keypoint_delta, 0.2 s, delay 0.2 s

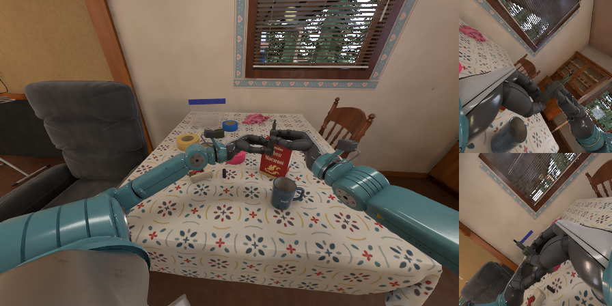R 133 201 400, -88 -2 47, 47 -2 88, 9, tips 15 33 124, 20 56 125, 4 57 124. L 120 242 405, 93 0 -37, -37 0 -93, 12, tips 15 -32 124, 23 -59 126, 7 -60 125. Camera 480, 0 54 84, 100 0 0

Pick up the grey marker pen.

R500500500504500508496501493t504528489i500480491m501491495 L500500500497499493503499507t499506499i499493499m501493500
